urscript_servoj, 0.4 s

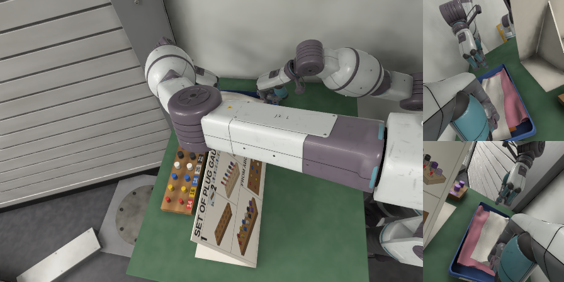R joints 28 17 -37 119 14 -87 20, 557 20 87, -2 -1 -100, 91 41 -2, 0, tips 30 55 100, 26 60 154, 8 54 93. L joints 90 25 -102 52 127 -86 -116, 745 163 92, 0 0 -100, 72 69 0, 0, tips 30 -54 100, 26 -60 154, 8 -55 93. Torso joints 554. Base. Camera 122 564 945, 47 -27 -84, -68 -72 -14
servoj([0.4936, 0.2892, -0.6402, 2.0686, 0.2478, -1.5259, 0.3507]) # right
rq_move(255) # right
set_thumb([0.030, 0.055, 0.100]) # right
set_index([0.026, 0.060, 0.154]) # right
set_middle([0.008, 0.054, 0.093]) # right
servoj([1.5649, 0.4418, -1.7841, 0.9028, 2.2246, -1.4983, -2.0316]) # left
rq_move(255) # left
set_thumb([0.030, -0.054, 0.100]) # left
set_index([0.026, -0.060, 0.154]) # left
set_middle([0.008, -0.055, 0.093]) # left
set_torso([0.554])
set_base([0.000, 0.000, 0.0000])

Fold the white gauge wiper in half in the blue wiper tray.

servoj([0.4847, 0.3041, -0.6230, 2.1154, 0.2458, -1.5629, 0.3667]) # right
set_thumb([0.030, 0.054, 0.100]) # right
set_index([0.026, 0.059, 0.154]) # right
set_middle([0.008, 0.054, 0.094]) # right
servoj([1.5773, 0.4762, -1.7728, 0.9528, 2.2260, -1.4958, -1.9936]) # left
set_thumb([0.030, -0.055, 0.100]) # left
set_index([0.026, -0.059, 0.153]) # left
set_middle([0.009, -0.054, 0.094]) # left
set_base([0.000, 0.000, -0.0002])
